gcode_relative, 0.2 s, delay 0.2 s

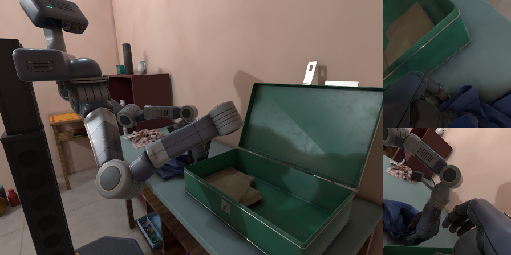R 388 -408 203, 22 41 -88, 42 78 47, 41, tips 15 19 124, 21 75 126, 4 75 125, -13 75 122, -28 77 110. L 434 -259 36, -1 37 -93, -3 93 37, 0, tips 16 -44 122, 21 -58 125, 5 -56 125, -12 -51 122, -27 -54 109. Base. Camera -28 -923 450, 55 79 -28, 81 -58 -3

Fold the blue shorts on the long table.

T1 G91 G1 X0.0 Y0.0 Z0.0 A0.0 B0.0 C0.0 S41.1
T2 G91 G1 X0.0 Y0.0 Z0.0 A0.0 B0.0 C0.0 S12.5
T2 M100 (thumb) -0.8 12.0 3.2
T2 M100 (index) 0.7 -6.9 2.1
T2 M100 (middle) -0.1 -3.1 1.0
T2 M100 (ring) 0.0 -2.6 0.0
T2 M100 (little) 0.2 -3.4 0.0
